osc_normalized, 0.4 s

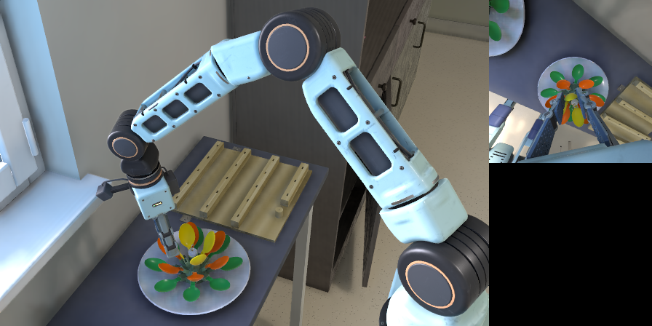R 543 -92 122, -10 -10 -99, 73 -69 -1, 29. Base. Camera 81 586 968, 31 -72 -62, -92 -39 0

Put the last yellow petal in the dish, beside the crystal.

[-0.013, -0.021, -0.045, 0.000, 0.000, 0.000, 0.59, 0.000, 0.000, 0.000]
